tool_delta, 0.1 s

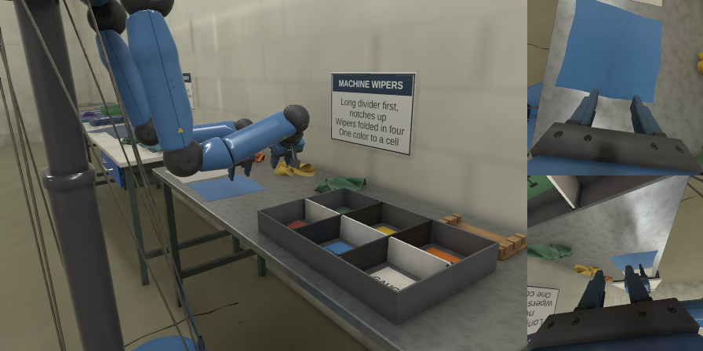R 40 312 1187, -18 71 68, -93 10 -35, 38. L -115 421 1434, -17 87 46, 88 -8 47, 58. Base. Camera 512, -1 29 96, 100 5 0

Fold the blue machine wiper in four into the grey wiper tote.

R504503491498486505500 L496497517504513502500 B500500500
